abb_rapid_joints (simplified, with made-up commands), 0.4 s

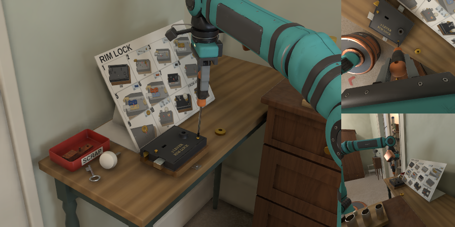R joints -1 6 82 0 92 105, 713 6 225, -1 0 -100, 97 -25 -1, 31. Base. Camera -200 497 725, 79 -35 -50, -40 -92 1
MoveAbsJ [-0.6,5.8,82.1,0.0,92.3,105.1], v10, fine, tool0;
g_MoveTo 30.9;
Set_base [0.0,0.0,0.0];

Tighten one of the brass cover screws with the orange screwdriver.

MoveAbsJ [-0.5,6.1,82.4,0.1,91.4,45.6], v20, fine, tool0;
g_MoveTo 0.4;
Set_base [0.0,-0.2,0.0];
